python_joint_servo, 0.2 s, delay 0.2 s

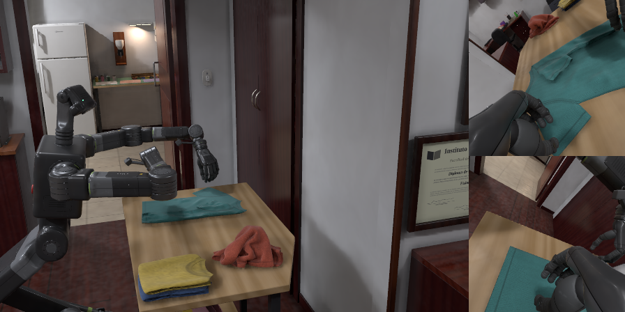R joints 98 18 -88 113 70 -60 33, 396 99 72, 0 -1 -100, 39 92 -1, 28, tips 15 25 125, 21 67 125, 4 68 125, -12 68 122, -28 71 109. L joints 96 39 -85 56 119 -72 -63, 634 240 62, 0 -1 -100, -26 97 -1, 24, tips 15 -27 125, 21 -66 125, 4 -66 125, -12 -67 122, -28 -69 109. Torso joints 180. Base. Camera 210 -1874 834, 25 92 -30, 96 -27 -3
right.servo_j([1.702, 0.314, -1.541, 1.979, 1.214, -1.048, 0.574])
right.gripper.move(0.028)
right.move_thumb(0.015, 0.025, 0.125)
right.move_index(0.021, 0.067, 0.125)
right.move_middle(0.004, 0.068, 0.125)
right.move_ring(-0.012, 0.068, 0.122)
right.move_little(-0.028, 0.071, 0.109)
left.servo_j([1.678, 0.683, -1.488, 0.984, 2.078, -1.253, -1.105])
left.gripper.move(0.024)
left.move_thumb(0.015, -0.027, 0.125)
left.move_index(0.021, -0.066, 0.125)
left.move_middle(0.004, -0.066, 0.125)
left.move_ring(-0.012, -0.067, 0.122)
left.move_little(-0.028, -0.069, 0.109)
torso.move(0.180)
base.move(0.000, 0.000, 0.000)

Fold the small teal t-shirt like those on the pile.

right.servo_j([1.699, 0.217, -1.556, 1.902, 1.298, -0.988, 0.405])
right.gripper.move(0.012)
right.move_thumb(0.016, 0.039, 0.121)
right.move_index(0.021, 0.061, 0.124)
right.move_middle(0.004, 0.064, 0.124)
right.move_ring(-0.012, 0.067, 0.122)
right.move_little(-0.028, 0.069, 0.109)
left.servo_j([1.670, 0.676, -1.486, 0.960, 2.079, -1.256, -1.124])
left.move_thumb(0.015, -0.028, 0.125)
left.move_middle(0.004, -0.066, 0.126)
left.move_ring(-0.012, -0.066, 0.122)
